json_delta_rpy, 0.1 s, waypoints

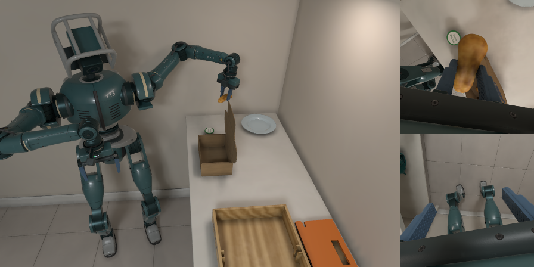R 415 -42 1071, 0 0 -100, 0 -100 0, 110. L 96 639 1096, -9 -9 -99, 86 49 -12, 33. Base. Camera 1261 20 1825, -74 30 -60, 38 93 0

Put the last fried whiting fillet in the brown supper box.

{"right": {"position": {"x": -0.1, "y": 0.4, "z": -0.5}}, "left": {"position": {"x": -0.2, "y": 0.6, "z": -0.3}, "rotation": {"roll": 0.2, "pitch": -0.2, "yaw": 0.5}, "grip": 0.28}, "base": {"forward": -7.7, "left": -21.9, "turn_left": 0.0}}
